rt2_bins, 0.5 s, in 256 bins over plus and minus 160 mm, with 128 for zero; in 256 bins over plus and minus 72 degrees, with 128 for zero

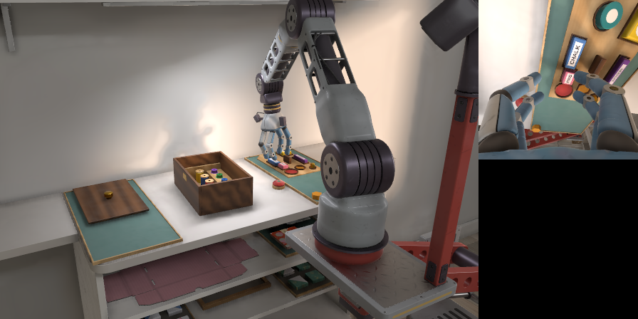R 151 -558 72, -8 12 -99, -95 -30 4, 50, tips 19 -34 146, 18 33 147, -18 33 147, -18 -33 147. Base. Camera 953 686 601, -43 -83 -35, -89 46 0

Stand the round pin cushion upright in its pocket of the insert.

0 162 207 126 148 134 168 150 128 128 128 128 128 128 128 128 128 128 128 128 128 128 128
